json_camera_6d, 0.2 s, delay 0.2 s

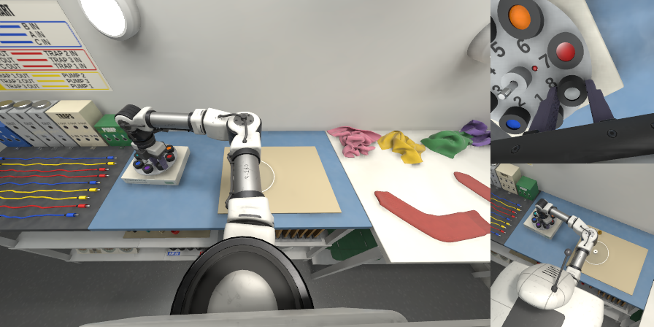R -351 5 680, 1 65 76, 93 26 -24, 36. Base. Head -2 50. Camera 602, 0 -64 -76
{"arm": {"position": [-0.351, 0.005, 0.680], "rotation": [0.355, -0.714, 0.604, 0.935, 0.261, -0.240], "gripper": 0.036}, "base": [0.000, 0.000, 0.000], "head": [-0.033, 0.870]}

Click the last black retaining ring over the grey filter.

{"arm": {"position": [-0.351, 0.006, 0.681], "rotation": [0.355, -0.717, 0.600, 0.935, 0.269, -0.232], "gripper": 0.051}, "base": [0.000, 0.000, 0.000], "head": [-0.032, 0.869]}
